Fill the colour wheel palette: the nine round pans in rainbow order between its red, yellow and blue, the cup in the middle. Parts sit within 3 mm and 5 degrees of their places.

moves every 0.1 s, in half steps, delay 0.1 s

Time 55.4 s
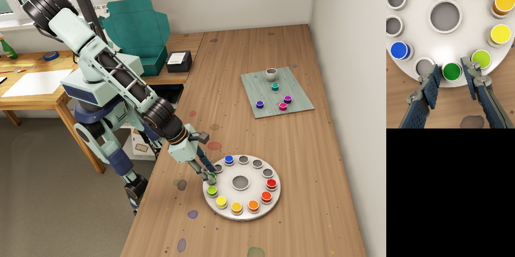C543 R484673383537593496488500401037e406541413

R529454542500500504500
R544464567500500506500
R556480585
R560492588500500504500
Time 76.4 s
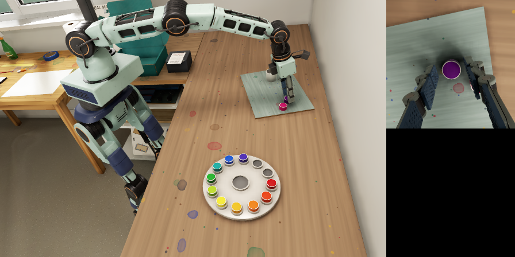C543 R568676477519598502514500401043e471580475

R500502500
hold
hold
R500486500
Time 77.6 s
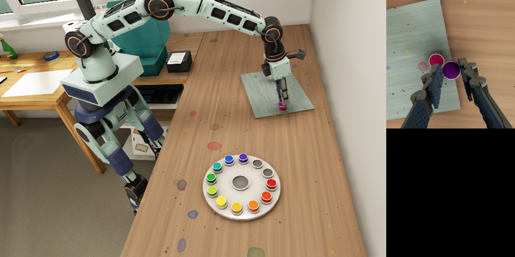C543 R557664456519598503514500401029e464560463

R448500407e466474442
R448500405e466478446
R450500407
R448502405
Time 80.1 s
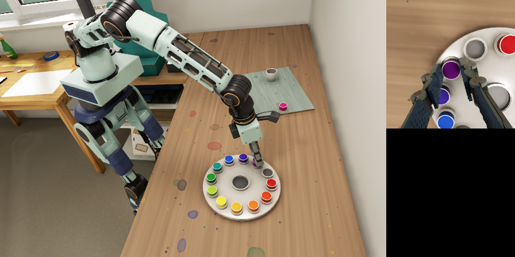C543 R524674396519598502514500401029e443559426

R500508500
hold
hold
R500500500
hold
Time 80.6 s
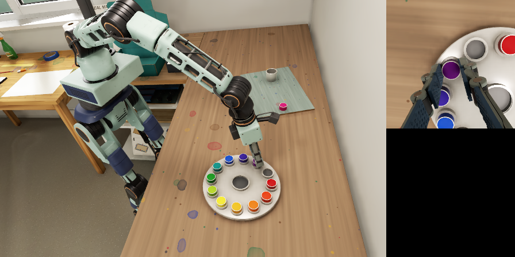C543 R524675396519598502514500401028e443559426

hold
hold
R500500500500500500510
R500500500500500500508
hold
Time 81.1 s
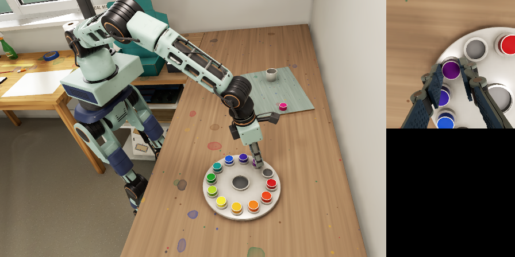C543 R524675396519598502514500401029e443559426

hold
R500496500
R500484500
R502470506500504500508
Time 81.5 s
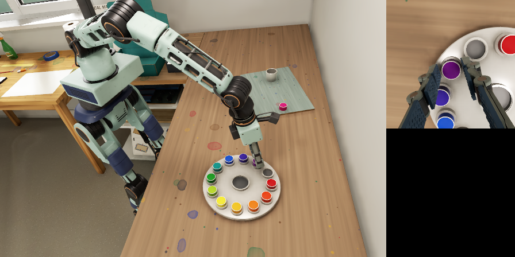C543 R524675396519598502514500401037e443559426

R511456521500510500500
R525452544500516502500
R536464568500522502500
R546480585500526502500
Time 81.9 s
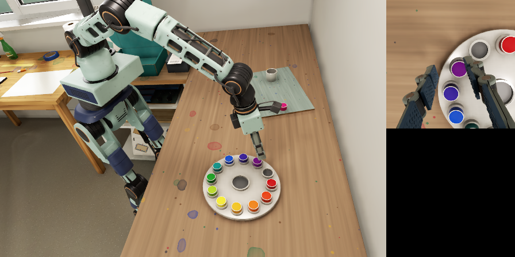C543 R526666400519598501507500400045e444553431

R550492591500526502500
R552496593502526502500
R550500593502526502500
R548500591500524502500
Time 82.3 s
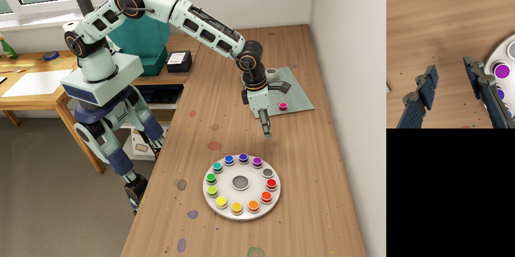C543 R537663420517599498488500401045e452550444

R550500591500524502500
R550500593500526502500
R550502593500526502500
R550500591500524500500
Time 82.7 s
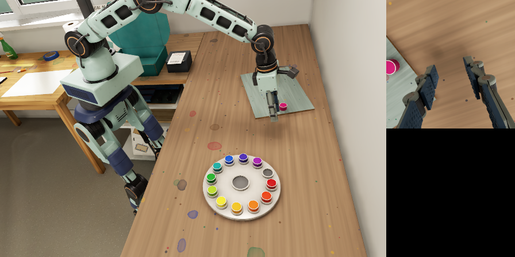C543 R547663440514599495469500405045e460554459

R548502589502524500500
R545504583502522500500
R539508570500518500500
R527512548500512500500
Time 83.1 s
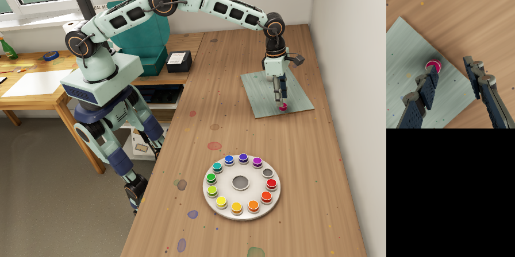C543 R558664459512599493452500412045e467563472

R514516525
R505516508
R502510500
hold
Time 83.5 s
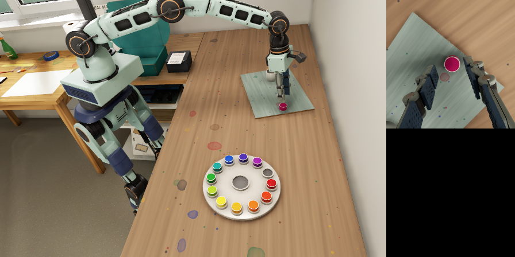C543 R561667466512599493447500415045e470570477

hold
R498514500
R496528500
R498538500
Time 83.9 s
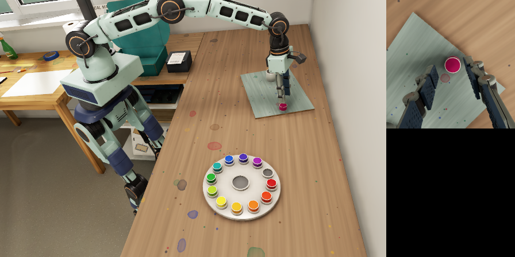C543 R561668466512599493448500415045e470570477

R500538498
R500528500
R500514500500500500478
R502504500
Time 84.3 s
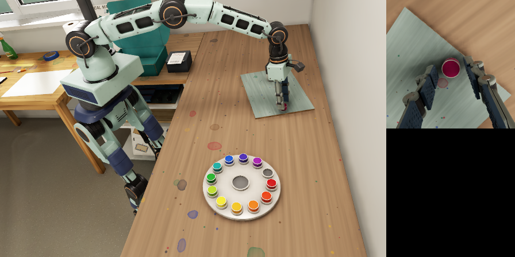C543 R561676466512599493448500415045e470575476

R500504500
R500502500
hold
hold
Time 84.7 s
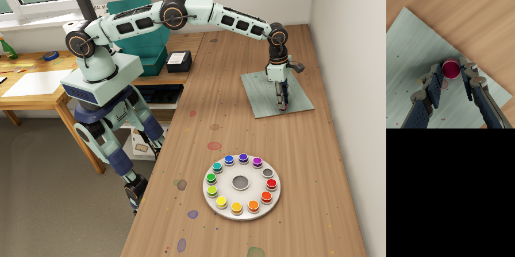C543 R561676466512599493448500415029e471575476

hold
R500502500500500500490
hold
hold
R500488500
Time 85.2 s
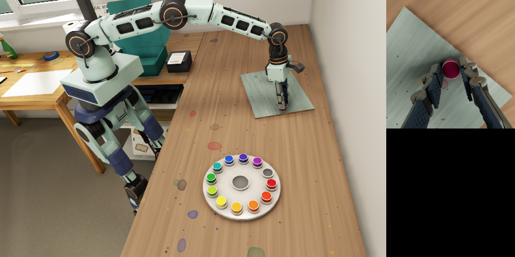C543 R561676466512599493448500415028e471575477

R500472496
R495454482500502500500
R484452465500504500500
R476458439500506500500
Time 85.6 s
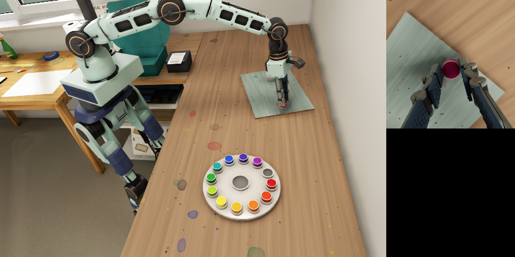C543 R560670463512599492447500415028e470571476

R469472418500506500500
R466488408502506502500
R464494404500506502500
R464500406500506502500
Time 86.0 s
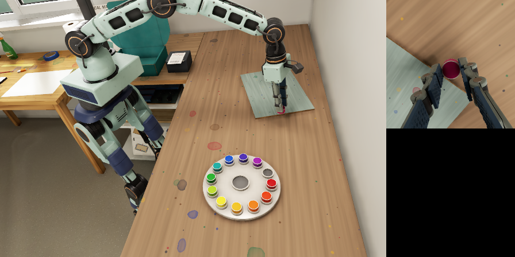C543 R553665446511599493443500418028e466562467

R466500406500506500500
R464500406500506500500
R464498404498504500500
R464500406498504500500
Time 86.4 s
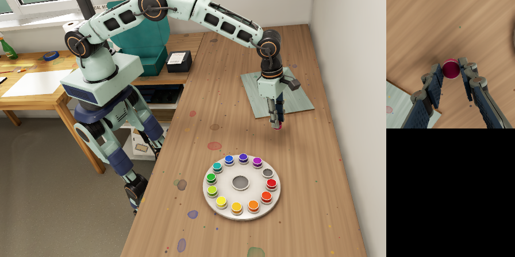C543 R546664425511599492439500420028e462559457

R464500406498506500500
R466500408500506500500
R466500406500506500500
R464506406500506500500
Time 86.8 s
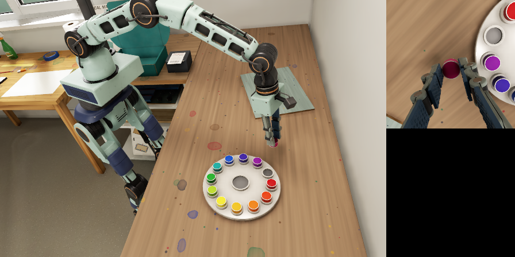C543 R538664404511599491437500423028e458560447

R464510412500506500500
R473518428498504500500
R483524451498502500500
R490526475
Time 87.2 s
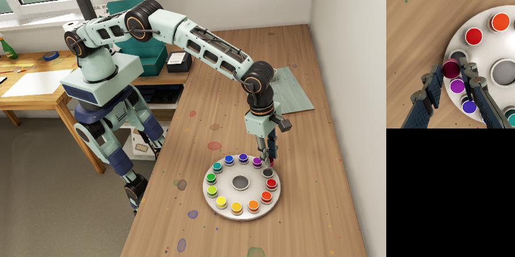C543 R531667387510599491434500425028e454565437

R497520490
R500512500
hold
hold
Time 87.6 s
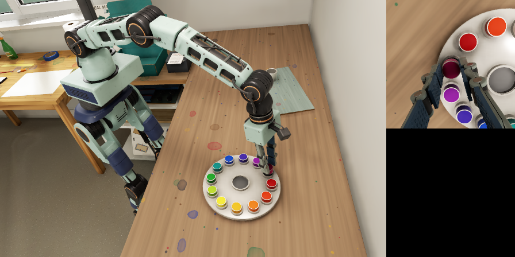C543 R531671385510599491434500425028e454569436

hold
R500502500
R498506500
R498510500
R498510500
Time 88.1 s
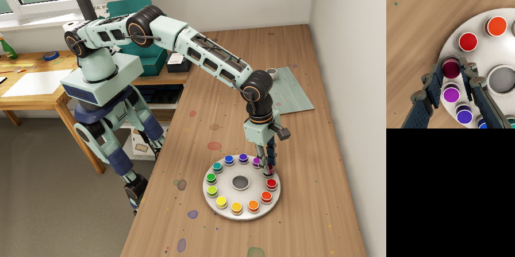C543 R531672385510599490434500425028e455569436

R500510500
R500508500
R500508500
R500510500
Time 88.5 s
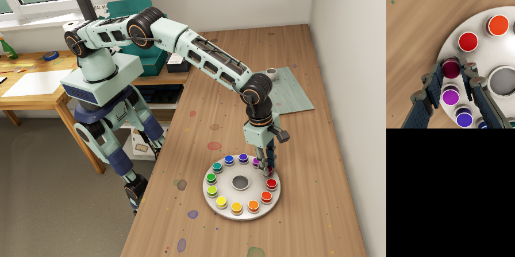C543 R530674385510599490434500425028e455570435

R500508500
hold
hold
R500504500502500500510
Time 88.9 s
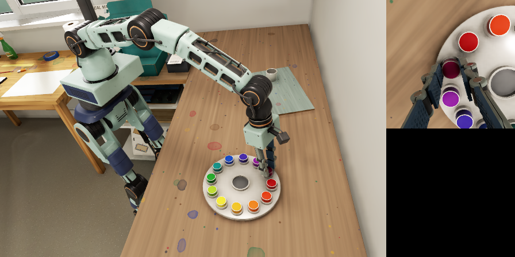C543 R530675385510599490434500425028e455571435

R500504500502500500508
hold
hold
R500490500
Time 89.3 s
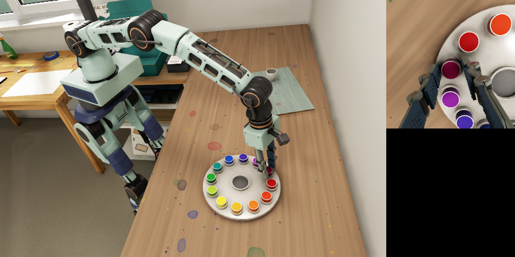C543 R530675385510599491434500425037e455572435

R500476500
R502458506498500500527
R503444520498498500500
R511440543500496500500
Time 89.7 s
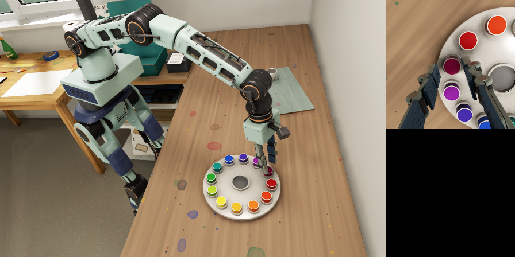C543 R531669386511599490434500425042e454568436

R517450573500494500500
R522468597500494500500e501444542
R523484605500494500500
R523496605500494500500
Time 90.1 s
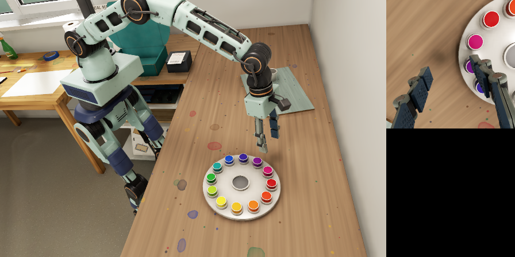C543 R534660403512599490437500422064e454555443

R525500605500494500500
R525500607500494500500
R525500607500494498500
R523500607500494498500
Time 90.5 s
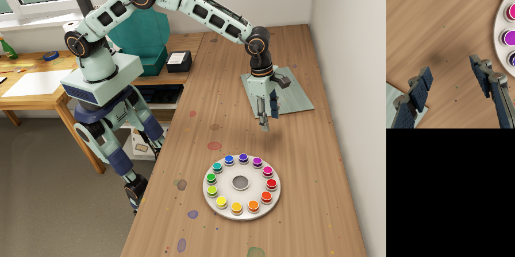C543 R539659426512599490440500420064e457549455

R525500607
R525500607500494500500
R523502607500494500500
R523500605500494500500
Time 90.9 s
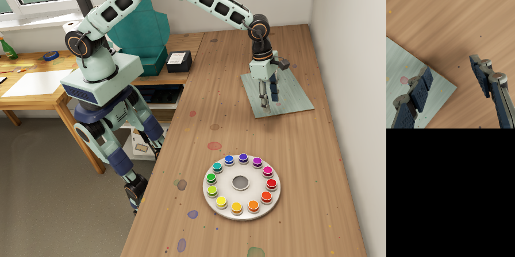C543 R545659449514599490444499417064e459547467

R523500607502494500500
R525500607502494498500
R525500605500494498500
R523500605500494498500
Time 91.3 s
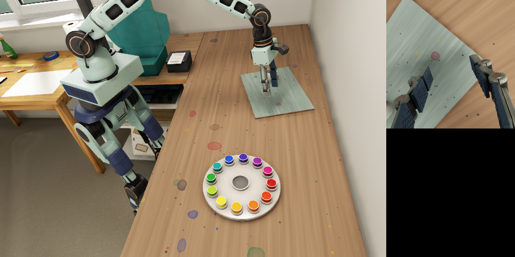C543 R550659472515598491447500415064e462548479

R525500607500494498500
R523500607500494500500
R525500607500494500500
R525502605500494498500
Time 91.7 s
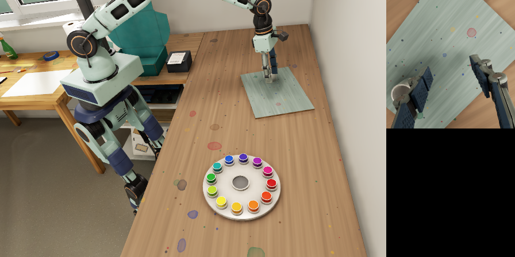C543 R555659495515598491451500413064e464553491

R523502605500494498500
R520504595500496498500
R517508577
R513514551502498498500
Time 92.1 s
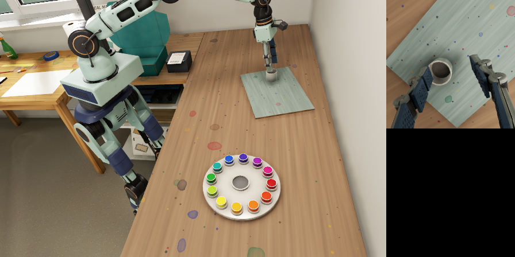C543 R559660517516598491454499411064e466562503

R508518526
R503514508
R500506502
R500502500500500500500
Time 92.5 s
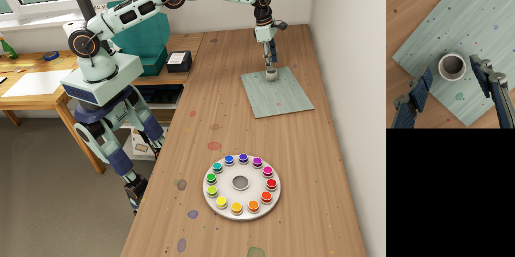C543 R561663522517598492455500411064e467568506

hold
hold
R500514500
R500528502
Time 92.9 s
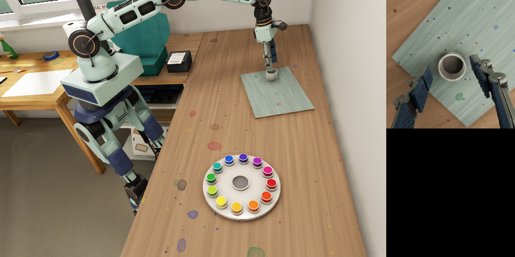C543 R561663522517598492455500411064e467569506

R500538502
R500538500
R500528500
R502514500500500500479
